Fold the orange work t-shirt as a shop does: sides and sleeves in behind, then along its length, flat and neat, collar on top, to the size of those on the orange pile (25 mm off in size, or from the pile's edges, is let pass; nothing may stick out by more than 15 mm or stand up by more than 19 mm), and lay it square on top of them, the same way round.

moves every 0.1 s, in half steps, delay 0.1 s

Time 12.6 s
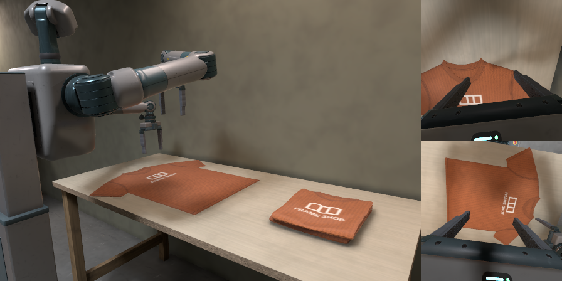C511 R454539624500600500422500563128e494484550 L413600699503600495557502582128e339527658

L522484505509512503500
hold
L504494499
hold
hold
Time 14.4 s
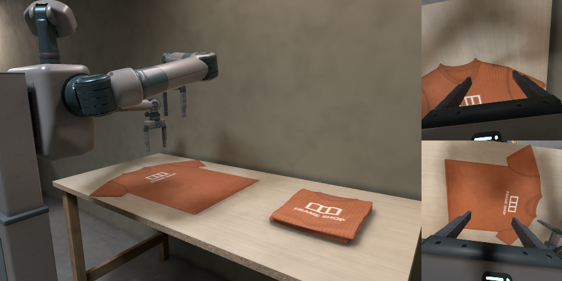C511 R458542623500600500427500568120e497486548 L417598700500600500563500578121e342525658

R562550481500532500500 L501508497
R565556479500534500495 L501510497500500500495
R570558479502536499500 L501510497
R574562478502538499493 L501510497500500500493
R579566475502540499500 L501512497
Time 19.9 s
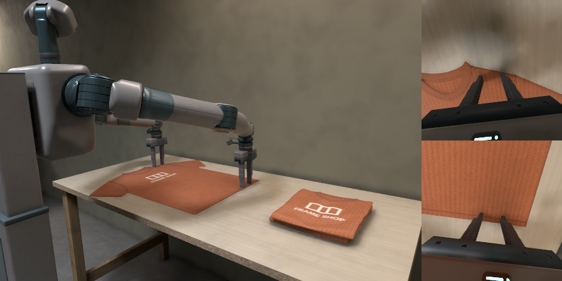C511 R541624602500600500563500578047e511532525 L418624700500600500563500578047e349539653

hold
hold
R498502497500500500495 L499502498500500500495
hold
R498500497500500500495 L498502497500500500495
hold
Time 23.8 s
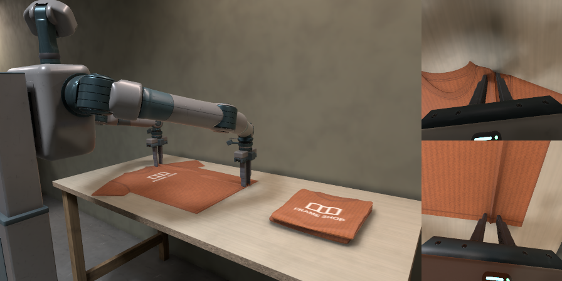C511 R541624602500600500563500578027e511532525 L418624700499600500563501578025e349539653

L496502498500500500503
L496502498500500500503
L496502498500500500497
hold
hold
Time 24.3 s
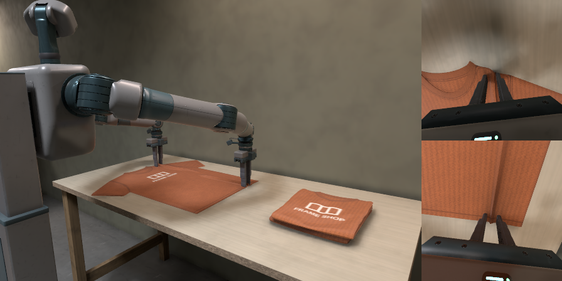C511 R541624602500600500563500578027e511532525 L418624700499600500563501578025e349539653

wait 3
L496502498500500500503
hold
hold
L499502498500500500497
Le511496498
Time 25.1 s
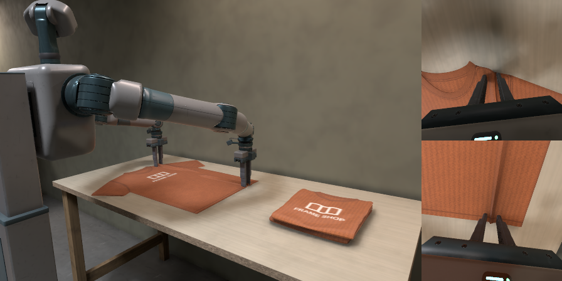C511 R541624602500600500563500578027e511532525 L418624700500600500563500578025e349539653

hold
hold
hold
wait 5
R498500497500500500495 L496502498500500500497
hold
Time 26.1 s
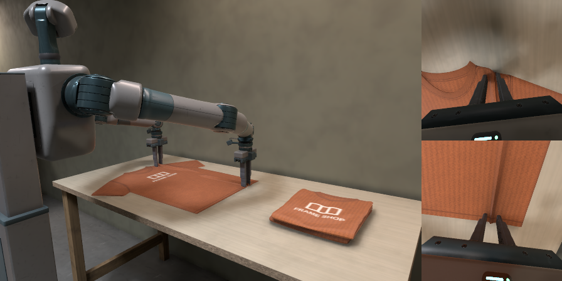C511 R541624602500600500563500578027e511532525 L418624700500600500563500578025e349538653

L496502498500500500497
R498502497500500500497
hold
hold
R499502498500500500497 L499502498500500500497
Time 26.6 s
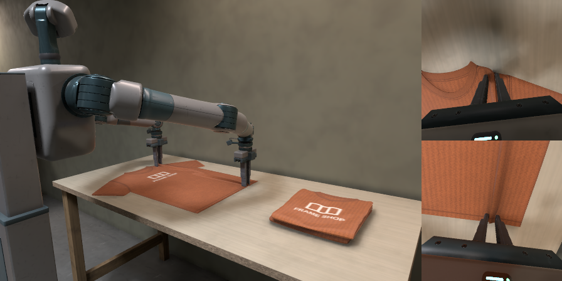C511 R540624602500600500563500578020e511532525 L418624700500600500563500578020e349538653

hold
R499502498500500500491 L499502498500500500491
R498502497500500500491 L499502498500500500491
R499502496500500500495
hold
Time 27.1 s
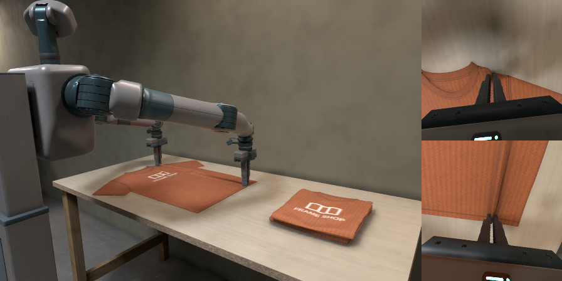C511 R540624602500600500563500578004e511532525 L418624700500600499563501578008e349538653

hold
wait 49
R501488497 L497488499502500499500
R501472497502500499500e504482499 L497474499
R502454496 L496456501503500498495
R502440496503500498500 L496440501
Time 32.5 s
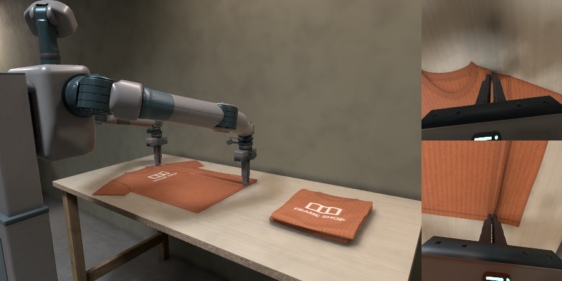C511 R541623602500600500563500578004e512531524 L418623701500600500563500578007e348537654

R502430496505500497500 L496430501503500498500
R502424496505500497500 L497424502505498497500
R503418501505500497500 L501420502505500497500
R503414501505500497500 L502414503507500496500
R502408503507500496500 L502410503506500494500
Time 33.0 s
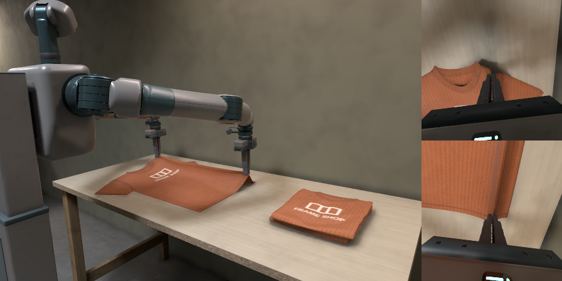C511 R542607602503600503563496578004e516521518 L418608701502600503562496578003e341529657

R502406503507500493500 L503404505507500493500
R503402505509500492500 L502402506509500492500e480456510
R504402507511500491500 L504402507511500491500e486450511
R506402506512500492500 L504402507511500491500e484456508
R507402507513500491500 L507404507511500491500e487458506
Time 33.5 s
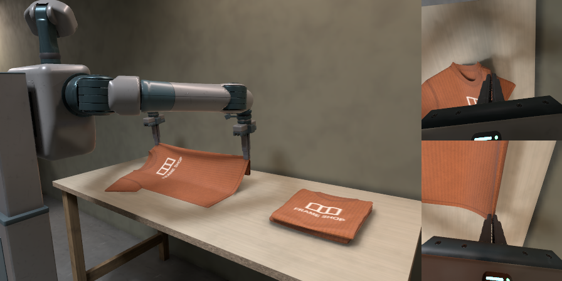C511 R543587603508599510562487577004e519511512 L419588703508599510562487577003e335520659

R510404508512500490500 L508406509512500490500
R508408509512500490500 L508408509513500491500
R507414510512500490500 L508412509513500491500
R508418509512500490500 L507418510512500490500
R508426509512500490500 L508424509512500490500
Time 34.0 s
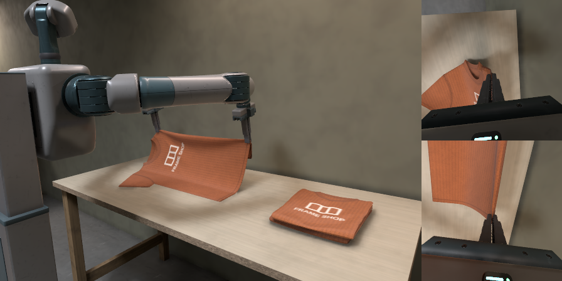C511 R544568605515597519561476576004e521503507 L421568705515597519561476576003e332512660

R507432507511500491500 L505432508511500491500
R504442507509500492500 L507440507511500491500
R505452504509500492500 L504452507510500493500
R502468503 L502468503
L500482500503500498500
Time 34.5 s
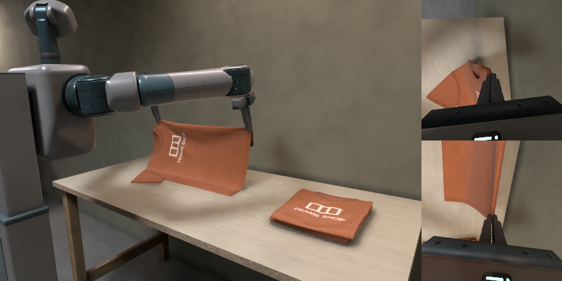C511 R546556607521594526559467574004e521498505 L422556707521594526559467573003e329508661

R500492500
R499496498
hold
L499498498
hold
hold
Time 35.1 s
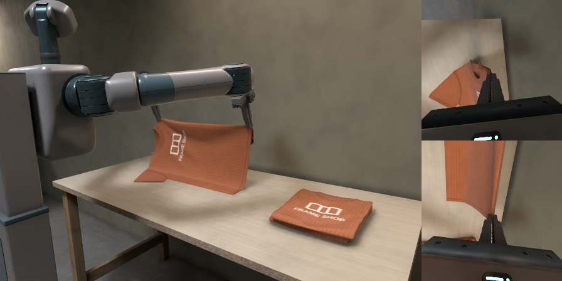C511 R546555608522594527559466573004e521498505 L423555707521594527559466573003e329508661

R499498498
hold
hold
hold
hold
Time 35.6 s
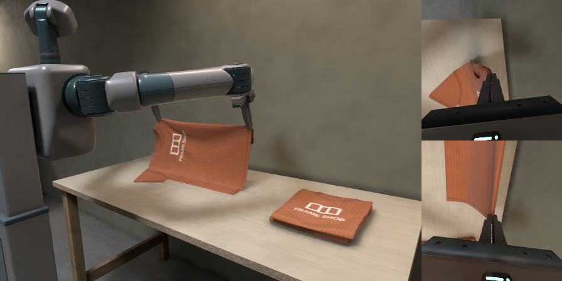C511 R546555608522594527559466573004e521498505 L423555707521594527559466573003e329508661

hold
hold
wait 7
R499490498e497488507 L498492497e507492500
R499476498e497474507 L498476497e507476500
R498456497e498460508 L497456499e507462500
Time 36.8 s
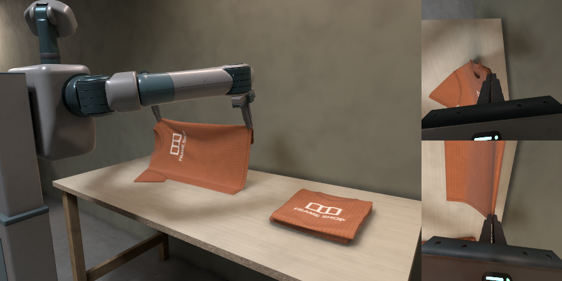C511 R546554608522594527559466573004e521496505 L423554707521594527559466573003e329507661

R498440497e498450508 L497440499e509450499
R498434497e498444508 L496436498e509444499
R499438498e498444508 L498438497e509442499
R499448498e498448508 L499448498e509446499
R499468498e498466508 L499466498e509464499
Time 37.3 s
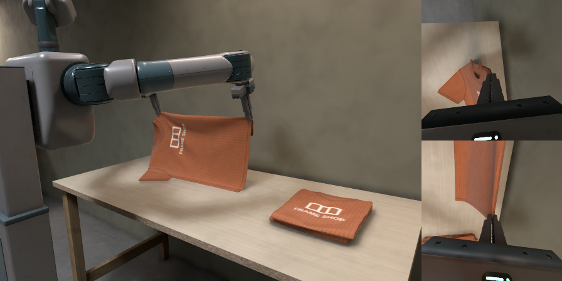C511 R546542608522594527559466573004e521484505 L423543707521594527559466573003e329495661

hold
hold
hold
hold
hold
